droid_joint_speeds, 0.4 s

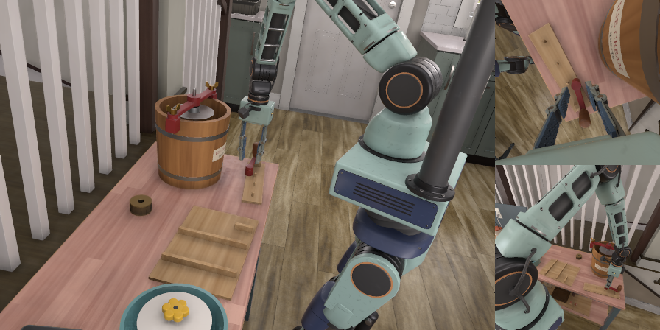R joints 1 50 -19 111 36 25 25, 462 -131 79, 1 1 -100, 96 30 1, 40. Torso joints 440. Base. Camera -119 916 685, 43 -77 -47, -84 -54 11

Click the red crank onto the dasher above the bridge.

[0.05, 0.10, 0.05, -0.03, 0.03, -0.06, -0.03, 0.71, 0.000, 0.000, 0.000, 0.000]
